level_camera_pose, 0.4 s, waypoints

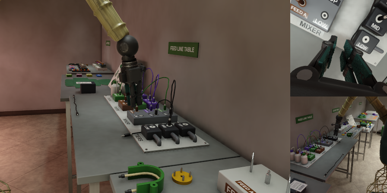R -36 242 980, 14 99 9, 51 1 -86, 20. Camera 378, 1 22 98, 100 -4 0
R491561495514599509551501414020

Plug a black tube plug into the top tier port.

R490574490502600502549500413020
